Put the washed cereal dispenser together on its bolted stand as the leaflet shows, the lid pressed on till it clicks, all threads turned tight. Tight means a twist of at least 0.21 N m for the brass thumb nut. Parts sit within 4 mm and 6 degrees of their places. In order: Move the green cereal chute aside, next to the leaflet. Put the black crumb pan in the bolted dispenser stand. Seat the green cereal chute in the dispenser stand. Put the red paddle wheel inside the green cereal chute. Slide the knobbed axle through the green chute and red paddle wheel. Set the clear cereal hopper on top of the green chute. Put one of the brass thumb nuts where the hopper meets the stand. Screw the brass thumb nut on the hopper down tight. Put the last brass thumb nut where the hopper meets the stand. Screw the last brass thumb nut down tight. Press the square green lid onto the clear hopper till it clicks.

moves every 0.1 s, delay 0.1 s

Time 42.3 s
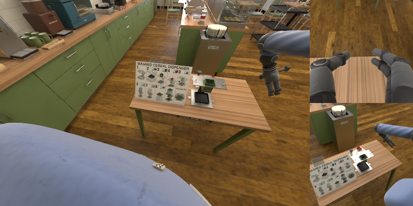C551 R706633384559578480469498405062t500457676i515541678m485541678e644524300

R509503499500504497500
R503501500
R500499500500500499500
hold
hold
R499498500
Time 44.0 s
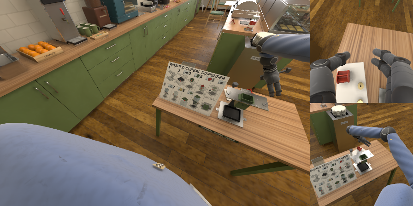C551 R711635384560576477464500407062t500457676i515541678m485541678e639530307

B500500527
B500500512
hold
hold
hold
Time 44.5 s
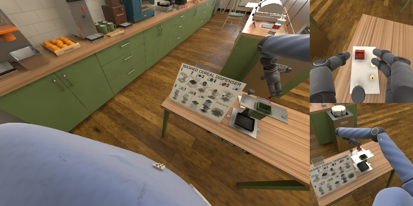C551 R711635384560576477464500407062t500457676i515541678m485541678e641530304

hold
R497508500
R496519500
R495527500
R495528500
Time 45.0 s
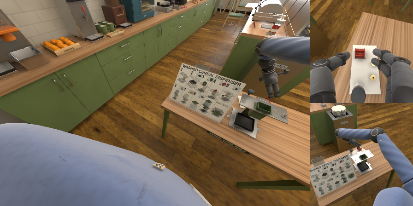C551 R710639384560577477464500407062t500457676i515541678m485541678e641533305

R498521499
R502512497
R503504497
R501501498
hold
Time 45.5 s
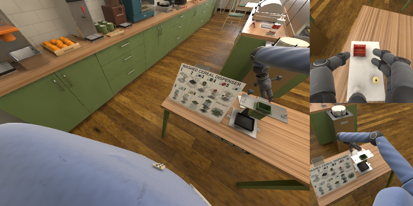C551 R710650383560577477464500407062t500457676i515541678m485541678e641540306

R499499499
hold
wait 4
R498497500
hold
hold
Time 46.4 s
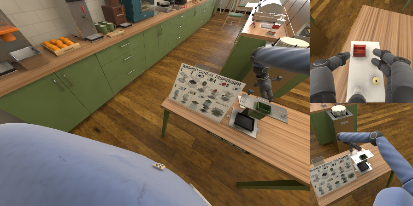C551 R711650383560577477464500407062t500457676i515541678m485541678e641540306

hold
R505511500500498500500
R512521500500496500500
R512521498
R509512497
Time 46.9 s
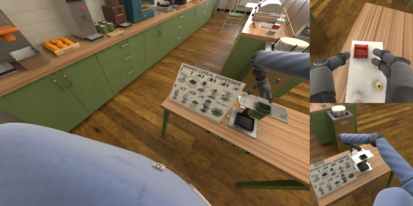C551 R714657383561577479467499405062t500457676i515541678m485541678e642544306

R505506497
R502503498
hold
R499499500
hold
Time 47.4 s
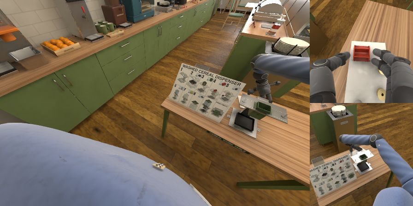C551 R717660383561577479468500405062t500457676i515541678m485541678e642547305

hold
R499498499t500504500i500496500m500496500
R499498499501499500500t500512500i500488500m500488500
hold
Rt500504500i500497500m500497500
Rt500501500i500499500m500499500
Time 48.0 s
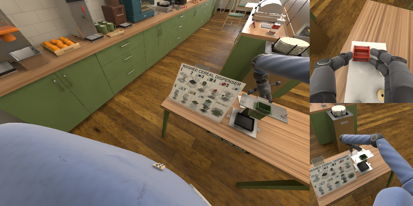C551 R717660383561577480468501405045t500465677i515533678m485533678e643546304

Rt500506498i500496499m500496499
Rt500512497i500491498m500491498
Rt500515496i500488497m500488497
hold
Rt500514496m500488497
R498495499t500513496m500489497
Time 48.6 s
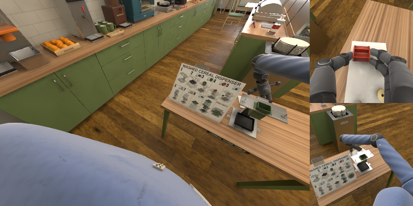C551 R717660383561577480468501405042t500467676i515532678m485532678e643546304

R496484497t500513497
R492471495501500501500i500490498
R487460490502501503500t500512497m500490498
R482455486502502504500e512466482
R478454484503503505500e512463479
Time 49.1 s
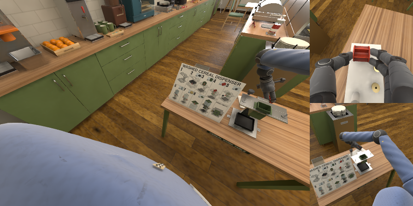C551 R713647380559579482468502405042t500467676i515532678m485532678e649531296

R476456482504503507500e515466475
R476457481505504509500e511459474
R475459478505505510500t500511497i500491498m500491498e504451474
R474460477505505511500e503452472
R472463475505505512500e507461467
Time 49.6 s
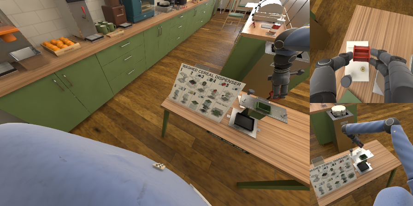C551 R700625370546588486461506408042t500467676i515532678m485532678e655504279

R471465473505505513500e514472460
R470469471505505514500e517480457
R468473471505505514500e512477458
R465477470505506514500e512482458
R463482469505506513500e517493456
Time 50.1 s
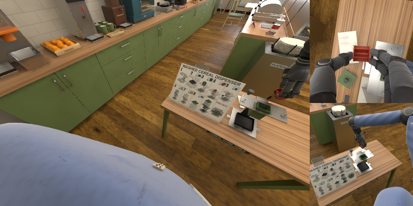C551 R683609355524597493452506413042t500467676i515532678m485532678e662489255

R462488469504505513500e519502457
R463495471503505512500e518508462
R466501475502504510500e516511468
R474505482502503508500e513512478
R482506489501502506500
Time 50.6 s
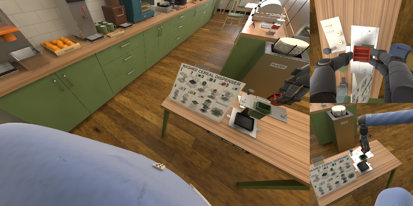C551 R663605340504600499444502417042t500467676i515532678m485532678e670491235

R490505494
R496503498
hold
R498499499500501501500
R498499499
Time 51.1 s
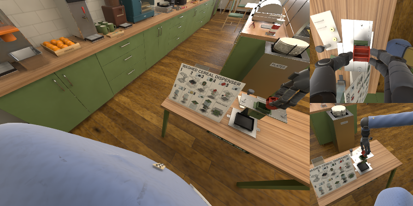C551 R660608338500600500442500418042t500467676i515532678m485532678e672492234

R499499500500500500500
R499498500
hold
R498499500501500499500
R495504501506499495500
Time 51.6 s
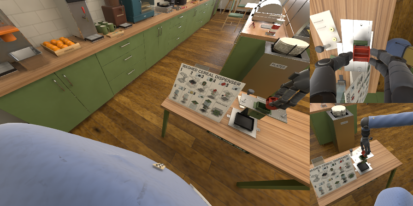C551 R660608338500600500442500419042t500467676i515532678m485532678e672493233

R491509503510499493500
R492508502508499495500
R496506501
R498505500499500501500
R498503499497500502500
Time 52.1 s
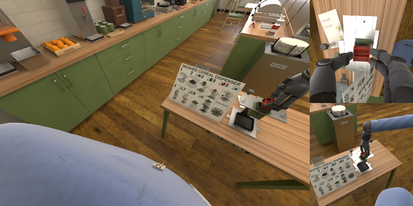C551 R658613340507599510444512418042t500467676i515532678m485532678e674496230

R498502500496500503500
R499502501495500503500
R500502502495500503500
R500502503496500503500
R500504502497500502500
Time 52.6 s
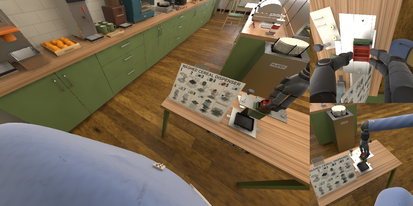C551 R658615340501600502443502418042t500467676i515532678m485532678e673497236

R500505501
R499503500
hold
hold
R498502500
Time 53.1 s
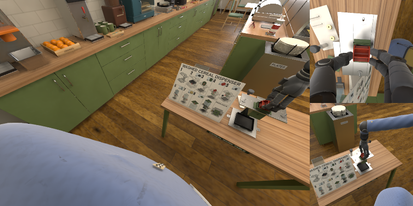C551 R659617340500600500443500418042t500467676i515532678m485532678e673498237

R498505500e500503504
R499507500
R499506500
hold
hold
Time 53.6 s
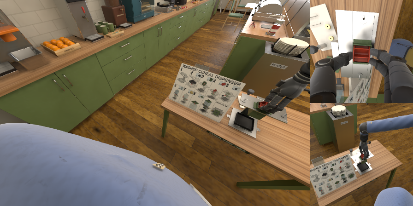C551 R659620340500600500443500418042t500467676i515532678m485532678e673499238

hold
Rt500506499i500496499m500496499
Rt500499500i500499500m500499500
Rt500498500i500502500m500501500
Rt500498500i500503500m500503500
Rt500497500i500504500m500505500
Rt500496500i500506500m500506500
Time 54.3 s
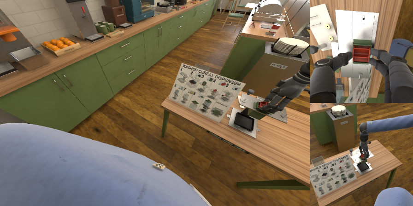C551 R659620340500600500443500418047t500464677i515534678m485533678e673499238

Rm500505500
Ri500503500
Rm500501500
hold
R498490500
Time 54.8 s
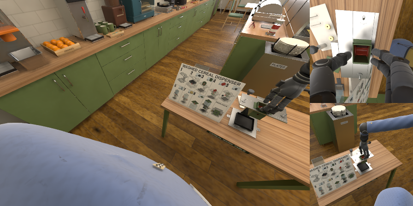C551 R659620340500600500443500418056t500461677i515539678m485539678e673499238

R498473500
R498471500
R498484499
hold
hold
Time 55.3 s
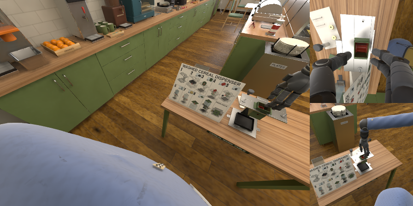C551 R659611340500600500443500418056t500461677i515539678m485539678e672495236

hold
hold
B499500501
B491500500
B477501500
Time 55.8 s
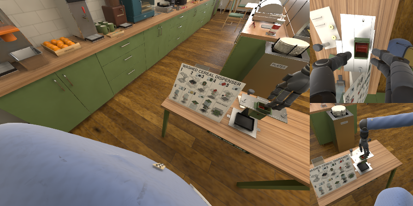C551 R658612340500600500443500418056t500461677i515539678m485539678e671495235

B463502500
B453502499
B448502499
B451502499
B460501499
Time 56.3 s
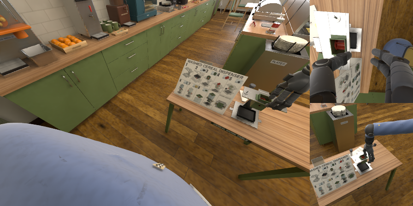C551 R659611340500600500443501418056t500461677i515539678m485539678e673495237

B473501500
B488500500
hold
hold
hold
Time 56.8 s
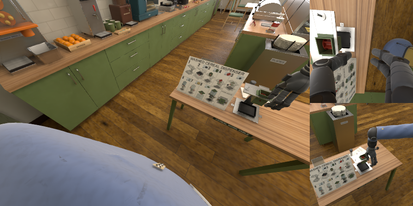C551 R659613341500600500443500418056t500461677i515539678m485539678e672495237

hold
R497496498500500500500
hold
hold
hold
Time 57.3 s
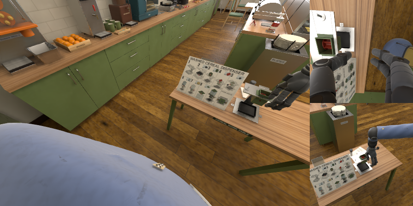C551 R659612340500600500443500418056t500461677i515539678m485539678e672495236

hold
R506497511502503501500
R515496523505506502500
R522496532506508503500
R526495537507510503500e501512513
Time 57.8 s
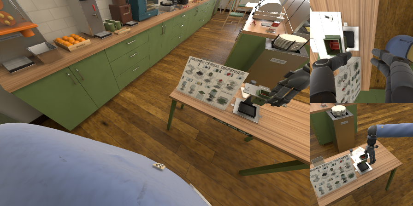C551 R665611350497600505437502423056t500461677i515539678m485539678e673498239

R528495540507510503500e500512515
R528495540507509504500e501515517
R528498539507508504500e500517520
R528500539507508503500
R527503540506508503500
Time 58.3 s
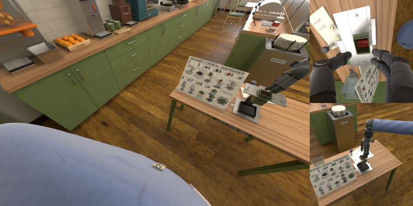C551 R681610372491598518424504435056t500461677i515539678m485539678e672505249

R527505540506508503500
R526509540506507503500
R525511540506507503500
R524515539505507503500
R523518539505507503500
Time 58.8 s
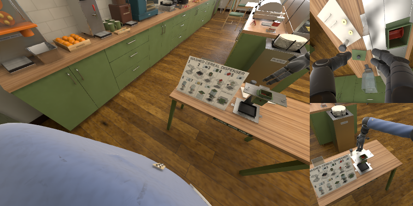C551 R696616395486595527416503446056t500461677i515539678m485539678e667517267

R521521538505507503500
R520524536505506503500
R517527533505506503500
R513527528504506502500e476539540
R508521519503505501500e480533531
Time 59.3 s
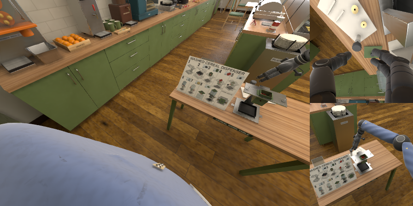C551 R707630414483592536410500456056t500461677i515539678m485539678e656536290

R504514511503503501500e486526520
R501508504
R499504501
hold
R497499499
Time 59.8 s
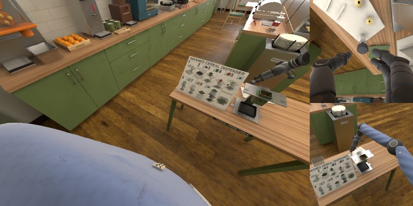C551 R709635417482591538409500458056t500461677i515539678m485539678e653542294

hold
R498499498500501500500
hold
R497501499
R495511503
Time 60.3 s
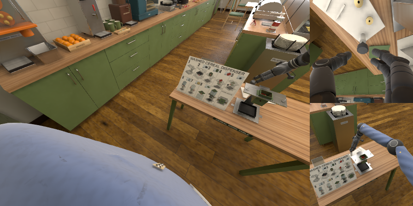C551 R709636417483591539409500459056t500461677i515539678m485539678e653542294

R493522505
R494522504
R496515500
R498508498
R498505497
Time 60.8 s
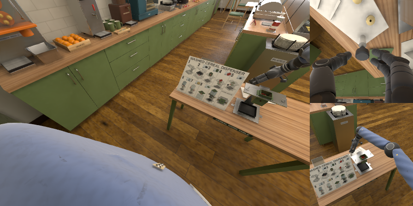C551 R708646419483591538409500459056t500461677i515539678m485539678e651549297

hold
hold
hold
R497500498t500509500i500492500m500492500
R496500499t500512500i500488500m500488500
Rt500512500i500488500m500488500
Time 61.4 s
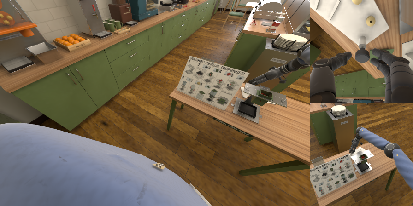C551 R708647419483591538409500459048t500465677i515535678m485535678e651549297

Rt500503499i500498500m500498500
Rt500508497i500494498m500495498
R498499497t500516495i500489497m500490497
Rt500519494i500485496m500486496
Rt500518494i500485496
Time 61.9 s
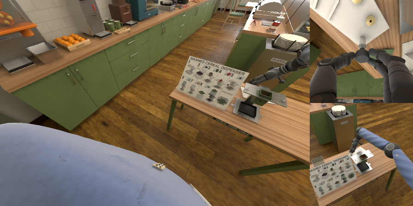C551 R708647419483591538409500459033t500473676i515529678m485528677e651549297

Rt500518494i500484495m500486496
Rt500517494
R497496498t500516495i500485496m500487497
R497487498
R498476498
R497463498
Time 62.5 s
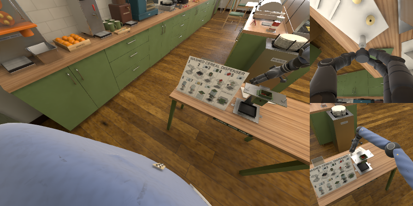C551 R708642420483591539409500459032t500473676i515528678m485527677e651546296

R496455498t500515495i500487496m500489497
R497461497500501500500
R498475497m500490497
R498489498t500514495
hold
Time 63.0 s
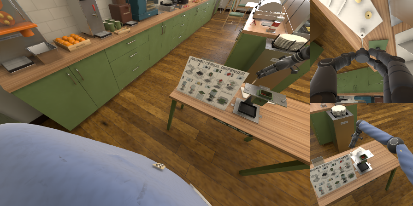C551 R708625420483591539408500460033t500473676i515528678m485527677e652536295

hold
hold
hold
hold
R497499497
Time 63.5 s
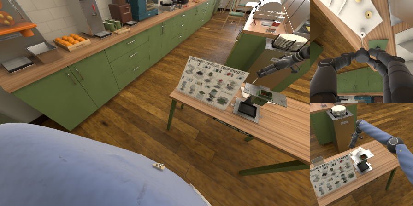C551 R708626420483591539408500460033t500473676i515528678m485527677e652536294

R497499496
hold
hold
hold
R494497490502495496500
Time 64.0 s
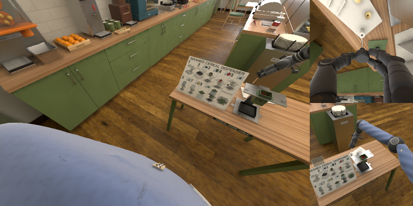C551 R707626419483591539408500460033t500473676i515528678m485527677e653536293

R489492483505490492500e532493459
R488487478506488490500e535492450
R484486476506486487500e531496451
R481485476506485486500e529502449
R479484474507483484500e527502447
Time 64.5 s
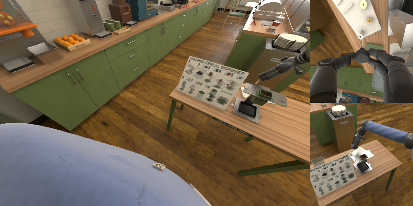C551 R701621409492589545421521443033t500473676i515528678m485527677e669530270

R476482470507481481500e525502444
R472481466507480479500
R469481464507480477500
R467482464505480476500
R466484464504481475500
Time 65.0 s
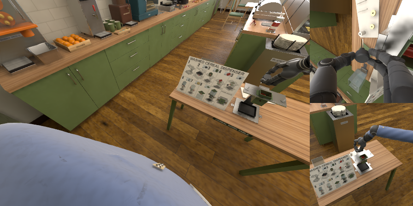C551 R686611390511581558467557425033t500473676i515528678m485527677e683526233

R465487465503482475500e505489462
R465489465502483475500e503489467
R465491464501484475500e502491471
R465494463500486476500
R465497464499487477500
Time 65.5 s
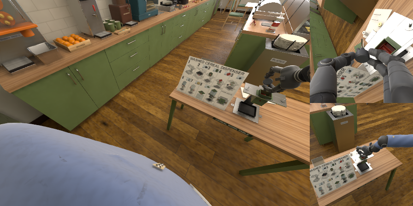C551 R667605370528569567522563426033t500473676i515528678m485527677e685520215

R466501464498488477500
R467505463497489477500e500498490
R469510462497490477500e500500494
R473517463496491478500e502507497
R480525465496492479500e504516497
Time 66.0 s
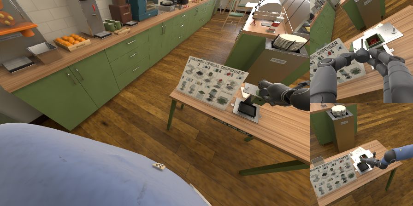C551 R651610349541556572561541432033t500473676i515528678m485527677e685519210

R487530469496493481500
R495529478496495485500
R501526485497496488500
R503524489497496490500
R505522491498497491500e505533469
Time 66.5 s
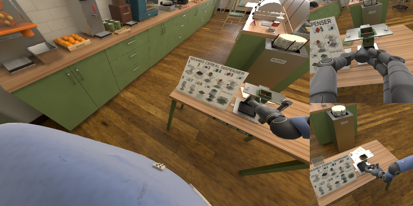C551 R649625337549548573576517438033t500473676i515528678m485527677e688534204

R508519496498497492500
R510518499498497492500
R510516500498497492500e502530478
R511512502499498493500e502530484
R511508504500498495500e500519491
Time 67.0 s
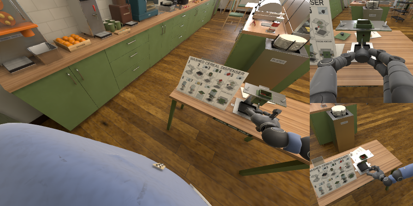C551 R655636336553544572580502440033t500473676i515528678m485527677e689549195

R507504505500498497500
R502500504
R500498502
hold
R499498501500500499500
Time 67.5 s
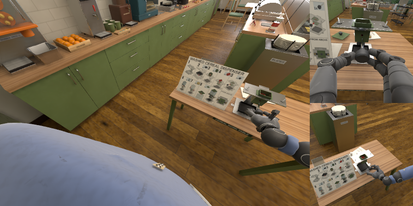C551 R658638337553543573581500442033t500473676i515528678m485527677e689551195

hold
hold
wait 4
R500498501
hold
hold
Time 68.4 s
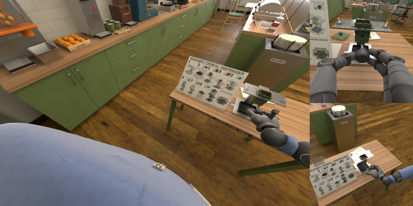C551 R658637338553543573581499442033t500473676i515528678m485527677e689551196

R498499500
hold
R500498502
R502497505501499500500
R503497506
R504497506501499500500
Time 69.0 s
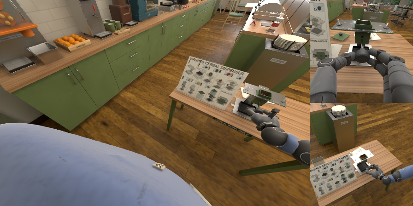C551 R659637340552542574582500442033t500473676i515528678m485527677e689550196

R503497506
R502498504
R501498503
R501498503
R501498504
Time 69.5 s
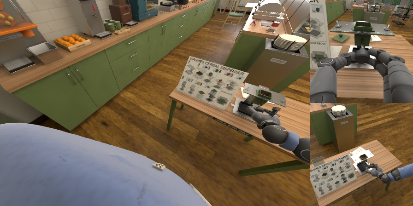C551 R661637342552542575582500443033t500473676i515528678m485527677e689550197

R501499504
hold
hold
R499498500
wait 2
R503498505
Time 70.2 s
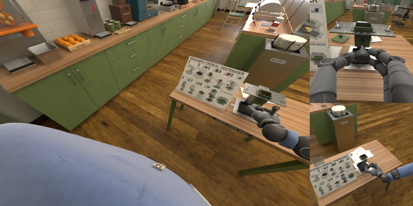C551 R662637344552542575582500443033t500473676i515528678m485527677e689550197

R506498511
R507498512
R507498511
R506497511
R504498509e500496506
